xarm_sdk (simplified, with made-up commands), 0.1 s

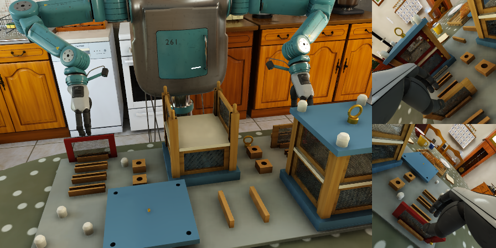R 417 -355 130, -1 0 -100, 100 0 -1, 28, tips 15 25 125, 21 68 125, 4 68 125. L 475 325 131, 1 0 -100, -100 1 -1, 28, tips 15 -26 124, 21 -68 125, 4 -69 125. Base. Camera 1287 -175 591, -87 13 -48, 17 99 -3
right.set_servo_cartesian([417.4, -355.0, 130.5, -179.5, 0.3, 89.9])
right.set_gripper_position(247)
right.move_thumb(15.3, 25.0, 124.7)
right.move_index(20.8, 68.0, 125.2)
right.move_middle(3.5, 67.9, 125.5)
left.set_servo_cartesian([475.4, 325.3, 131.2, -179.6, -0.1, -90.3])
left.set_gripper_position(247)
left.move_thumb(14.8, -25.6, 124.0)
left.move_index(21.3, -68.2, 125.4)
left.move_middle(3.8, -68.6, 125.1)
base.move(0.0, 0.0, 0.0)

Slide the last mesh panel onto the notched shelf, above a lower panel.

right.set_servo_cartesian([417.4, -354.9, 130.6, -179.5, 0.3, 90.0])
right.set_gripper_position(249)
right.move_thumb(15.3, 24.6, 124.8)
right.move_index(20.8, 68.1, 125.2)
right.move_middle(3.6, 68.0, 125.4)
left.set_servo_cartesian([475.1, 324.6, 127.0, -179.6, -0.1, -90.4])
left.set_gripper_position(237)
left.move_thumb(14.8, -27.5, 124.0)
left.move_index(21.3, -65.8, 125.4)
left.move_middle(3.8, -66.2, 125.0)
base.move(-0.1, 0.0, 0.0)
